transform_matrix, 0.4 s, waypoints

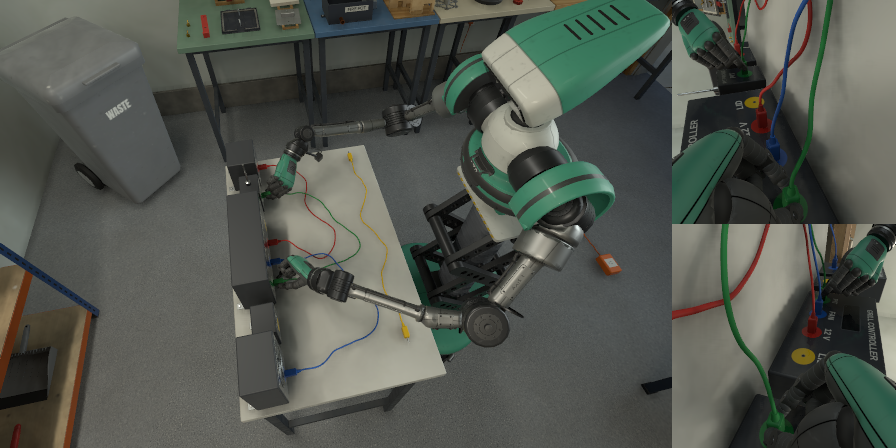R 675 -214 868, 80 1 -61, -2 100 -1, 3, tips 17 35 124, 16 61 125, 6 45 62, -10 43 56, -22 41 51. L 677 109 867, 80 -1 -59, 2 100 1, 2, tips 17 -36 124, 17 -62 126, 6 -45 63, -10 -43 56, -22 -41 51. Base. Camera 619 569 1801, -12 -55 -83, -98 21 0
right matrix: -0.605 -0.024 0.796 0.675 -0.025 1.000 0.011 -0.214 -0.796 -0.013 -0.605 0.868; gripper: 0.003; thumb: 0.017 0.035 0.124; index: 0.016 0.061 0.125; middle: 0.006 0.045 0.062; ring: -0.010 0.043 0.056; little: -0.022 0.041 0.051
left matrix: -0.594 0.016 0.804 0.677 0.019 1.000 -0.006 0.109 -0.804 0.012 -0.594 0.867; gripper: 0.002; thumb: 0.017 -0.036 0.124; index: 0.017 -0.062 0.126; middle: 0.006 -0.045 0.063; ring: -0.010 -0.043 0.056; little: -0.022 -0.041 0.051
base: 0.000 0.000 0.000

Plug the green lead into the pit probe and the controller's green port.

right matrix: -0.611 -0.005 0.792 0.654 -0.012 1.000 -0.002 -0.215 -0.792 -0.011 -0.611 0.884; gripper: 0.011; thumb: 0.018 0.028 0.124; index: 0.017 0.068 0.125; middle: 0.006 0.044 0.064; ring: -0.010 0.042 0.057; little: -0.022 0.040 0.052
left matrix: -0.601 0.008 0.799 0.654 0.016 1.000 0.002 0.111 -0.799 0.014 -0.601 0.883; gripper: 0.011; thumb: 0.017 -0.028 0.124; index: 0.017 -0.068 0.126; middle: 0.006 -0.044 0.065; ring: -0.011 -0.042 0.057; little: -0.022 -0.040 0.052
base: -0.001 0.000 0.000
